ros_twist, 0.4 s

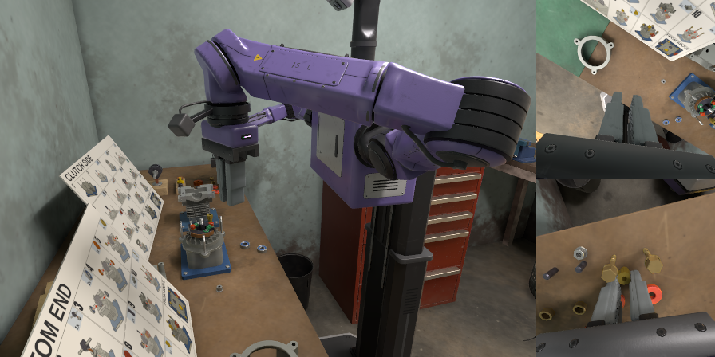R 407 -502 27, 0 0 -100, -4 100 0, 16. L 420 330 317, 0 0 -100, 48 -88 0, 13. Base. Camera 451 849 534, -16 -93 -34, -98 18 -1

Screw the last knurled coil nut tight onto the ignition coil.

right_twist: {linear: {x: 0.000, y: 0.000, z: 0.062}, angular: {x: 0.00, y: 0.00, z: 0.00}}
right_gripper: {position: 0.000}
left_twist: {linear: {x: 0.000, y: 0.000, z: 0.000}, angular: {x: 0.00, y: 0.00, z: 0.00}}
left_gripper: {position: 0.013}
cmd_vel: {linear: {x: 0.000, y: 0.000}, angular: {z: 0.000}}
